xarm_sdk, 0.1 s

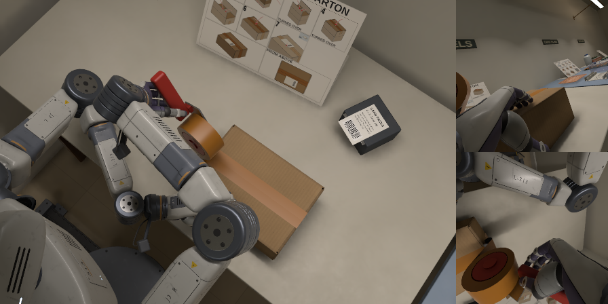R 488 128 270, 72 -37 -58, -19 70 -69, 16, tips 21 26 125, 25 59 126, 4 55 125, -12 51 120, -27 53 109. L 420 -101 98, 42 -58 -70, -74 23 -63, 86, tips 15 4 124, 21 -97 126, 4 -97 126, -13 -98 122, -28 -98 105. Base. Camera 273 -303 1317, 22 25 -94, 76 -65 0
right.set_servo_cartesian([487.5, 128.5, 269.6, -130.5, 25.7, -137.6])
right.set_gripper_position(139)
right.move_thumb(20.8, 26.4, 125.0)
right.move_index(25.2, 58.8, 126.0)
right.move_middle(4.4, 55.3, 124.6)
right.move_ring(-12.1, 50.7, 119.6)
right.move_little(-26.9, 52.6, 109.2)
left.set_servo_cartesian([420.0, -101.4, 98.1, -138.1, -19.3, -123.7])
left.set_gripper_position(760)
left.move_thumb(15.1, 3.8, 124.4)
left.move_index(20.9, -97.2, 125.8)
left.move_middle(3.7, -96.9, 125.6)
left.move_ring(-12.7, -98.4, 121.7)
left.move_little(-27.8, -98.3, 105.5)
base.move(0.0, 0.0, 0.0)

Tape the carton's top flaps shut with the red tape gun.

right.set_servo_cartesian([491.3, 125.0, 269.3, -123.0, 21.6, -134.5])
right.set_gripper_position(6)
right.move_thumb(12.0, 59.1, 111.0)
right.move_index(19.8, 37.5, 116.5)
right.move_middle(4.5, 52.4, 123.3)
right.move_ring(-12.0, 47.5, 118.4)
right.move_little(-27.0, 52.6, 109.2)
left.set_servo_cartesian([420.4, -101.5, 89.2, -140.0, -19.7, -123.1])
left.set_gripper_position(740)
left.move_thumb(15.1, 3.4, 124.4)
left.move_index(21.0, -97.1, 125.8)
left.move_middle(3.3, -93.3, 125.9)
left.move_ring(-13.6, -85.5, 122.7)
left.move_little(-27.8, -98.4, 105.9)
base.move(0.0, -0.1, 0.0)
